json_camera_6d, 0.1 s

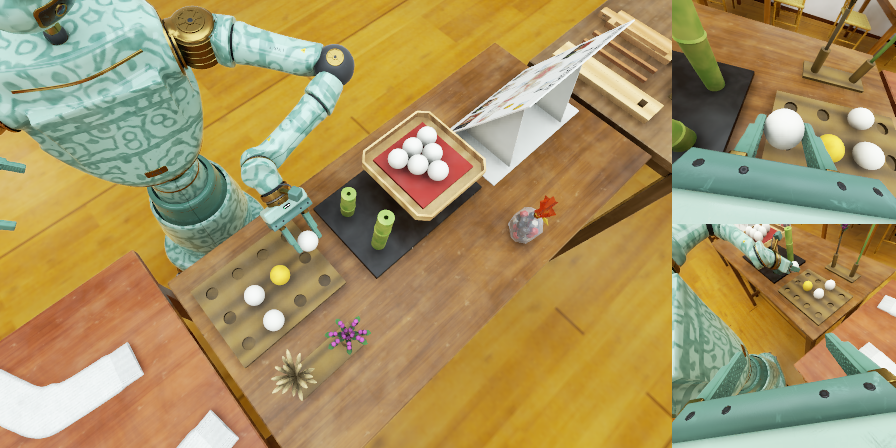R -590 -52 690, 73 15 67, 19 90 -40, 110. L -69 40 917, 49 79 36, -76 59 -26, 49. Base. Camera 945, 0 -38 -92
{"right": {"position": [-0.590, -0.052, 0.690], "rotation": [0.660, -0.414, -0.627, 0.186, 0.899, -0.398], "gripper": 0.110}, "left": {"position": [-0.069, 0.040, 0.917], "rotation": [0.421, 0.144, -0.896, -0.760, 0.594, -0.262], "gripper": 0.049}, "base": [0.000, 0.000, 0.000]}

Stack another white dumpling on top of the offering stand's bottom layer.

{"right": {"position": [-0.590, -0.053, 0.690], "rotation": [0.661, -0.414, -0.626, 0.186, 0.898, -0.398], "gripper": 0.110}, "left": {"position": [-0.042, 0.001, 0.893], "rotation": [0.419, 0.149, -0.896, -0.759, 0.599, -0.255], "gripper": 0.045}, "base": [0.000, 0.000, 0.000]}
